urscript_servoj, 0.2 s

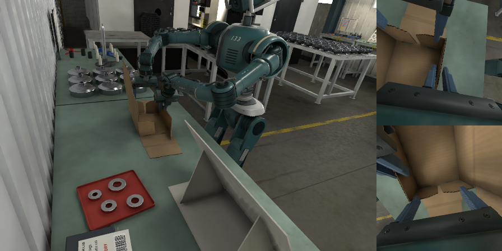R joints 83 33 -97 92 83 -79 -27, 486 -136 942, 2 1 -100, 100 -5 2, 98. L joints 70 22 -91 96 81 -56 -22, 415 -60 920, -2 -50 -87, -100 6 -1, 16. Torso joints 464. Base. Camera 810 992 1454, -41 -77 -49, -90 42 9
servoj([1.4540, 0.5801, -1.6959, 1.6085, 1.4487, -1.3711, -0.4692]) # right
rq_move(27) # right
servoj([1.2171, 0.3816, -1.5802, 1.6741, 1.4094, -0.9761, -0.3855]) # left
rq_move(217) # left
set_torso([0.464])
set_base([0.000, 0.000, 0.0000])

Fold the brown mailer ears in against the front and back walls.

servoj([1.4322, 0.5658, -1.7048, 1.5678, 1.4608, -1.3657, -0.4978]) # right
servoj([1.2611, 0.4370, -1.5460, 1.7345, 1.4549, -1.0255, -0.3861]) # left
